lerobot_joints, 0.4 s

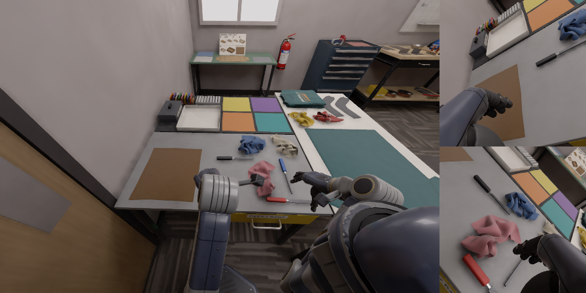R joints 91 9 -29 126 38 -108 -41, 293 -394 950, 0 0 -100, 100 0 0, 96, tips 15 -12 123, 21 106 124, 4 106 125, -13 107 122, -28 104 102. L joints -92 39 43 110 -54 -101 20, 354 -66 1011, 0 0 -100, -100 0 0, 96, tips 15 12 123, 21 -106 124, 4 -106 125, -13 -107 122, -28 -104 102. Torso joints 615. Base. Head -15 45. Camera 108 -18 1479, 68 -18 -71, -26 -97 0
{"right_j1.pos": 90.9, "right_j2.pos": 8.8, "right_j3.pos": -29.1, "right_j4.pos": 125.7, "right_j5.pos": 38.4, "right_j6.pos": -108.4, "right_j7.pos": -40.7, "right_grip.pos": 100, "right_thumb_x.pos": 15.0, "right_thumb_y.pos": -12.0, "right_thumb_z.pos": 123.1, "right_index_x.pos": 21.1, "right_index_y.pos": 105.6, "right_index_z.pos": 124.2, "right_middle_x.pos": 4.0, "right_middle_y.pos": 106.3, "right_middle_z.pos": 125.3, "right_ring_x.pos": -12.5, "right_ring_y.pos": 106.7, "right_ring_z.pos": 121.6, "right_little_x.pos": -28.1, "right_little_y.pos": 104.4, "right_little_z.pos": 102.2, "left_j1.pos": -92.3, "left_j2.pos": 39.4, "left_j3.pos": 42.6, "left_j4.pos": 110.4, "left_j5.pos": -54.4, "left_j6.pos": -101.1, "left_j7.pos": 20.1, "left_grip.pos": 100, "left_thumb_x.pos": 15.0, "left_thumb_y.pos": 12.0, "left_thumb_z.pos": 123.1, "left_index_x.pos": 21.1, "left_index_y.pos": -105.7, "left_index_z.pos": 124.2, "left_middle_x.pos": 4.0, "left_middle_y.pos": -106.2, "left_middle_z.pos": 125.3, "left_ring_x.pos": -12.6, "left_ring_y.pos": -106.9, "left_ring_z.pos": 121.5, "left_little_x.pos": -28.2, "left_little_y.pos": -104.4, "left_little_z.pos": 102.2, "t1.pos": 614.9, "forward.pos": 0.0, "left.pos": 0.0, "turn_left.pos": 0.0, "pan.pos": -15.1, "tilt.pos": 45.1}

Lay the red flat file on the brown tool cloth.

{"right_j1.pos": 91.1, "right_j2.pos": 8.8, "right_j3.pos": -29.0, "right_j4.pos": 125.9, "right_j5.pos": 38.6, "right_j6.pos": -108.7, "right_j7.pos": -40.7, "right_grip.pos": 100, "right_thumb_x.pos": 14.9, "right_thumb_y.pos": -12.0, "right_thumb_z.pos": 123.1, "right_index_x.pos": 21.1, "right_index_y.pos": 105.6, "right_index_z.pos": 124.3, "right_middle_x.pos": 3.9, "right_middle_y.pos": 106.3, "right_middle_z.pos": 125.3, "right_ring_x.pos": -12.6, "right_ring_y.pos": 106.7, "right_ring_z.pos": 121.6, "right_little_x.pos": -28.2, "right_little_y.pos": 104.3, "right_little_z.pos": 102.2, "left_j1.pos": -92.5, "left_j2.pos": 39.4, "left_j3.pos": 42.5, "left_j4.pos": 110.6, "left_j5.pos": -54.6, "left_j6.pos": -101.3, "left_j7.pos": 20.0, "left_grip.pos": 100, "left_thumb_x.pos": 15.0, "left_thumb_y.pos": 12.0, "left_thumb_z.pos": 123.1, "left_index_x.pos": 21.1, "left_index_y.pos": -105.7, "left_index_z.pos": 124.2, "left_middle_x.pos": 4.0, "left_middle_y.pos": -106.2, "left_middle_z.pos": 125.3, "left_ring_x.pos": -12.5, "left_ring_y.pos": -106.9, "left_ring_z.pos": 121.5, "left_little_x.pos": -28.2, "left_little_y.pos": -104.4, "left_little_z.pos": 102.2, "t1.pos": 614.9, "forward.pos": 44.5, "left.pos": -98.1, "turn_left.pos": -8.7, "pan.pos": -15.1, "tilt.pos": 45.1}
